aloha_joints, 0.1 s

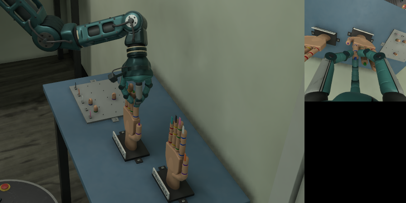R joints -12 33 76 -39 -96 -112, 576 31 222, 1 0 -100, -42 91 0, 13, tips 0 -14 151, 13 8 151, -13 8 151. Torso joints 811. Base. Camera 905 -1133 1088, -19 79 -58, 96 27 5
[-0.201, 0.577, 1.334, -0.677, -1.679, -1.962, 0.09, 0.000, -0.014, 0.151, 0.013, 0.008, 0.151, -0.013, 0.008, 0.151, 0.811, 0.000, 0.000, 0.000]

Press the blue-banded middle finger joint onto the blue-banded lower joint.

[-0.201, 0.579, 1.351, -0.679, -1.694, -1.975, 0.09, 0.000, -0.015, 0.150, 0.014, 0.008, 0.150, -0.014, 0.008, 0.150, 0.811, 0.000, 0.000, 0.000]
